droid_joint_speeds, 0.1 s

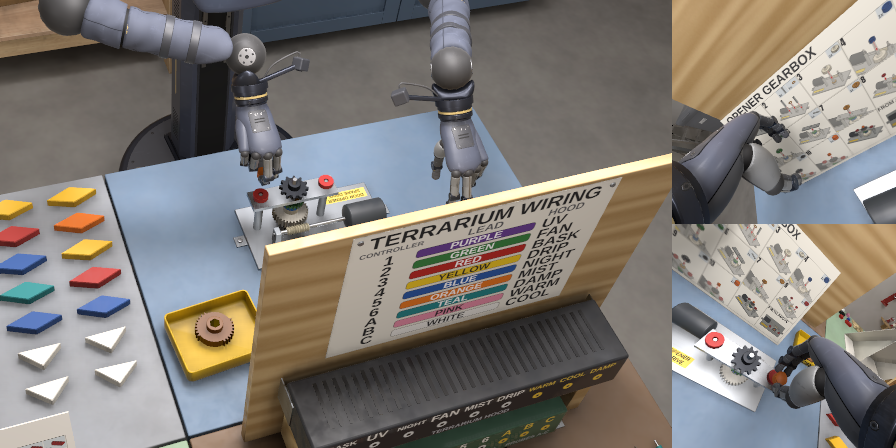R joints 109 43 -108 110 65 -70 78, 570 -161 158, 0 0 -100, 100 -8 0, 15, tips 15 32 124, 24 61 125, 6 63 125, -10 42 57, -22 41 51. L joints 94 11 -75 43 64 -70 29, 769 102 222, 0 0 -100, -100 7 0, 59, tips 15 -10 124, 24 -83 126, 7 -83 125, -10 -40 66, -21 -39 59. Torso joints 624. Camera 1674 -745 1571, -52 36 -78, 43 89 13

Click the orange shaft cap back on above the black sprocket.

[-0.10, -0.52, 0.14, -0.42, 0.07, -0.09, 0.07, 1.00, 0.000, 0.000, 0.000, 0.000, 0.000, 0.000, 0.000, 0.000, 0.000, 0.000, 0.000, 0.000, 0.000, 0.000, 0.000, 0.00, 0.00, 0.00, 0.00, 0.00, 0.00, 0.00, 0.39, 0.000, 0.000, 0.000, 0.000, 0.000, 0.000, 0.000, 0.000, 0.000, 0.000, 0.000, 0.000, 0.000, 0.000, 0.000, 0.000]
